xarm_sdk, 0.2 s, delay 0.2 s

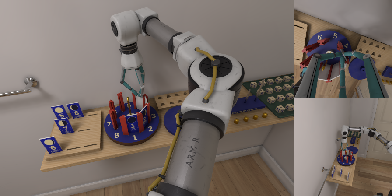R 695 -360 127, 3 -7 -100, -27 -96 6, 6, tips 0 -9 198, 10 6 200, -8 2 198. Base. Camera 101 -262 592, 75 -17 -64, -27 -96 -7
arm.set_servo_cartesian([694.9, -360.1, 126.5, 176.4, -2.8, -15.7])
arm.set_gripper_position(31)
arm.move_thumb(0.0, -9.3, 197.7)
arm.move_index(9.7, 6.2, 199.8)
arm.move_middle(-7.7, 2.2, 198.3)
base.move(0.0, 0.0, 0.0)

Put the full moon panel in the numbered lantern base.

arm.set_servo_cartesian([695.8, -312.6, 163.9, 176.5, -2.5, -10.3])
arm.set_gripper_position(151)
arm.move_thumb(0.0, -21.6, 198.7)
arm.move_index(19.5, 11.9, 199.2)
arm.move_middle(-19.0, 10.4, 198.8)
base.move(0.1, -0.1, 0.0)
